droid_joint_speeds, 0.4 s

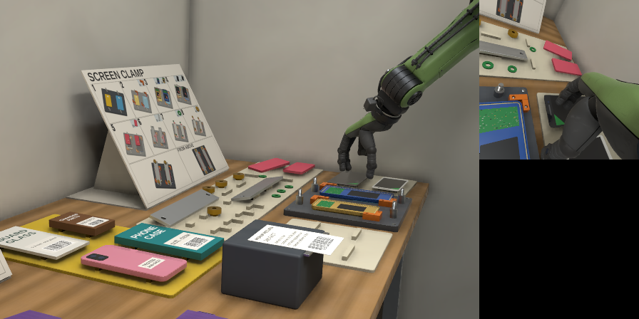R joints -39 48 85 -44 103, 192 -554 58, 0 1 -100, 32 -95 -1, 70, tips 15 5 124, 24 89 125, 7 89 125, -10 40 66. Torso joints 911. Base. Camera 690 716 345, -17 -96 -20, -99 17 4

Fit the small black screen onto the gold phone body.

[-0.17, 0.14, -0.21, 0.75, -0.39, 0.27, 0.000, 0.000, 0.000, 0.000, 0.000, 0.000, 0.000, 0.000, 0.000, 0.000, 0.000, 0.000, 0.000, 0.000, 0.000, 0.000]
